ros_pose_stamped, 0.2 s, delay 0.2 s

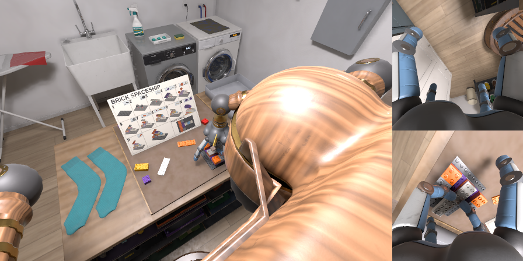R 351 -532 930, -2 0 -100, 93 -37 -1, 18, tips 0 -18 163, 115 0 177, 2 19 163, -124 0 174. L 555 476 1066, 0 0 -100, 0 -100 0, 195, tips 0 110 179, 110 0 179, 0 -110 179, -110 0 179. Base. Head -50 48. Camera 86 -63 1665, 43 -50 -75, -76 -65 0
right_pose: {position: {x: 0.3513, y: -0.5319, z: 0.9304}, orientation: {x: -0.826, y: -0.563, z: 0.008, w: 0.003}}
right_gripper: {position: 0.0176}
right_thumb: {thumb_x: 0.0000, thumb_y: -0.0180, thumb_z: 0.1634}
right_index: {index_x: 0.1154, index_y: 0.0004, index_z: 0.1772}
right_middle: {middle_x: 0.0017, middle_y: 0.0192, middle_z: 0.1630}
right_ring: {ring_x: -0.1243, ring_y: 0.0001, ring_z: 0.1740}
left_pose: {position: {x: 0.5547, y: 0.4756, z: 1.0663}, orientation: {x: -1.000, y: 0.000, z: 0.001, w: 0.001}}
left_gripper: {position: 0.1954}
left_thumb: {thumb_x: 0.0000, thumb_y: 0.1097, thumb_z: 0.1788}
left_index: {index_x: 0.1098, index_y: 0.0000, index_z: 0.1788}
left_middle: {middle_x: 0.0000, middle_y: -0.1098, middle_z: 0.1788}
left_ring: {ring_x: -0.1098, ring_y: 0.0000, ring_z: 0.1788}
base: {forward: 0.0000, left: 0.0000, turn_left: 0.000}
head: {pan: -0.866, tilt: 0.844}

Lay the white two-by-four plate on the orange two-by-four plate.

right_pose: {position: {x: 0.3508, y: -0.5327, z: 0.9262}, orientation: {x: -0.826, y: -0.564, z: 0.008, w: 0.003}}
right_gripper: {position: 0.0025}
right_thumb: {thumb_x: 0.0005, thumb_y: -0.0041, thumb_z: 0.1518}
right_index: {index_x: 0.1157, index_y: 0.0004, index_z: 0.1771}
right_middle: {middle_x: -0.0033, middle_y: -0.0008, middle_z: 0.1470}
right_ring: {ring_x: -0.1300, ring_y: 0.0001, ring_z: 0.1708}
left_pose: {position: {x: 0.5542, y: 0.4757, z: 1.0670}, orientation: {x: -1.000, y: 0.000, z: 0.000, w: 0.000}}
base: {forward: 0.0001, left: 0.0000, turn_left: 0.000}
